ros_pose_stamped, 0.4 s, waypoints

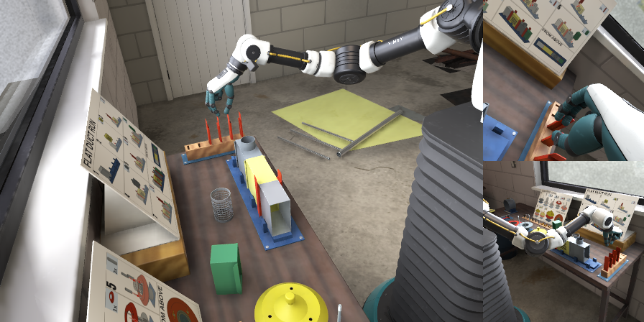R 540 -589 957, 7 1 -100, 99 -7 7, 14, tips 15 31 124, 24 61 125, 6 61 125, -10 40 66, -21 39 60. Base. Camera 809 524 1521, -23 -80 -56, -94 34 -10
pose: {position: {x: 0.5397, y: -0.5887, z: 0.9572}, orientation: {x: 0.732, y: 0.680, z: 0.028, w: 0.022}}
gripper: {position: 0.0145}
thumb: {thumb_x: 0.0155, thumb_y: 0.0315, thumb_z: 0.1244}
index: {index_x: 0.0239, index_y: 0.0612, index_z: 0.1255}
middle: {middle_x: 0.0065, middle_y: 0.0607, middle_z: 0.1254}
ring: {ring_x: -0.0099, ring_y: 0.0401, ring_z: 0.0661}
little: {little_x: -0.0214, little_y: 0.0387, little_z: 0.0597}
base: {forward: 0.0000, left: 0.0000, turn_left: 0.000}

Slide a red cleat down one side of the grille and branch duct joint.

pose: {position: {x: 0.5466, y: -0.6267, z: 0.9402}, orientation: {x: 0.732, y: 0.680, z: 0.028, w: 0.033}}
gripper: {position: 0.0142}
thumb: {thumb_x: 0.0154, thumb_y: 0.0321, thumb_z: 0.1245}
index: {index_x: 0.0238, index_y: 0.0609, index_z: 0.1257}
middle: {middle_x: 0.0065, middle_y: 0.0614, middle_z: 0.1246}
ring: {ring_x: -0.0099, ring_y: 0.0403, ring_z: 0.0653}
little: {little_x: -0.0216, little_y: 0.0387, little_z: 0.0601}
